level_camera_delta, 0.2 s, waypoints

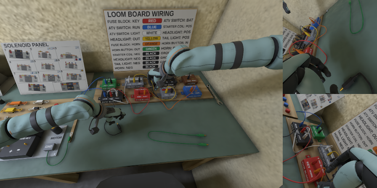R 57 363 375, 0 100 0, -58 0 82, 13, tips 13 22 104, 12 57 105, 5 36 62. L -115 506 272, 1 100 -1, -83 0 -56, 10, tips 14 -23 90, 15 -56 92, 5 -37 63. Base. Head -5 43. Camera 546, 1 74 67, 100 -1 0

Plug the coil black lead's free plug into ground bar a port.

R500500500500500500501t500500500i500500500m500500499 L500506499500501500501t500500500i500500500m500500500 B500500500
